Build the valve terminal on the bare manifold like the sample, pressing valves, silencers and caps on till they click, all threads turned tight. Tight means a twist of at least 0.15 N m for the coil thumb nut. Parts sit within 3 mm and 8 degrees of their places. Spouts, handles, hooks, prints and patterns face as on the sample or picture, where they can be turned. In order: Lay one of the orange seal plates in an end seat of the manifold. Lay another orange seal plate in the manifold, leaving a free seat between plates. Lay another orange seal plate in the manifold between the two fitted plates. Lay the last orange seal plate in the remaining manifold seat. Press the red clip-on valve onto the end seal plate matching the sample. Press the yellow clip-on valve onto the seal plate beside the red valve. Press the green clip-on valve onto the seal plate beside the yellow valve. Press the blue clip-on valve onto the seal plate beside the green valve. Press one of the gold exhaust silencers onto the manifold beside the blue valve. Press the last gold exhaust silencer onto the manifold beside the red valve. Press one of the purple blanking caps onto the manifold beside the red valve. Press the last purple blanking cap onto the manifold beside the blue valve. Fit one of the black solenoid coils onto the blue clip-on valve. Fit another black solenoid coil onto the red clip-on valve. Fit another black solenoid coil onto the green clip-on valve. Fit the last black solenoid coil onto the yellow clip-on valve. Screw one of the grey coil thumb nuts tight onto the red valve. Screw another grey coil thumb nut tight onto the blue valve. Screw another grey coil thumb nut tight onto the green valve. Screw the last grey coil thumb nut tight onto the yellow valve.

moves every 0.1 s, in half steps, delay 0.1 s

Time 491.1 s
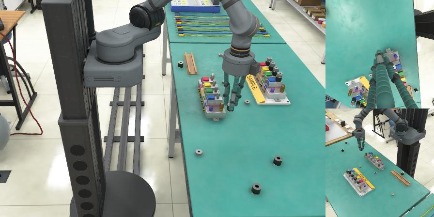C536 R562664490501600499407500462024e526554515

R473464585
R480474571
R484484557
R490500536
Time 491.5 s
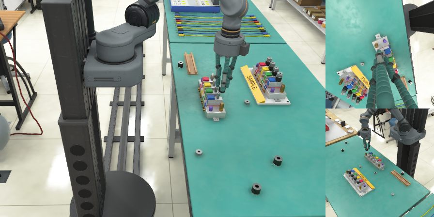C536 R557657507500600499407500462024e517547529

R495512518
R497512505
hold
hold
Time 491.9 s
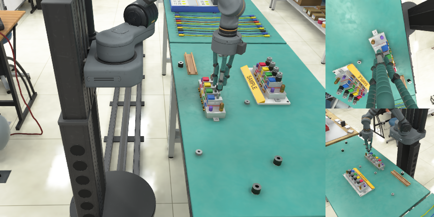C536 R556659511500600500407500462024e516547532

hold
R502502499
R504504499
R502508499
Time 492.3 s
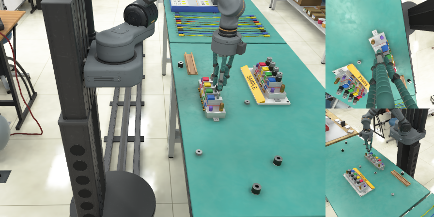C536 R556659511500600500407500462024e516547531

R500514500
R500518500e506514498
R500522500
R500526500
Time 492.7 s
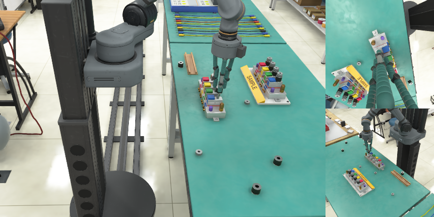C536 R556663511499600500407500462024e517549531

R500528500
R500524500
R500518500
R500510500
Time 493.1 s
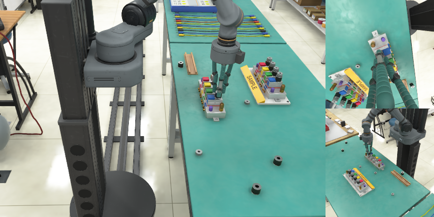C536 R556668511500600500407500462024e519551530

hold
hold
hold
R500500500500500500510
hold
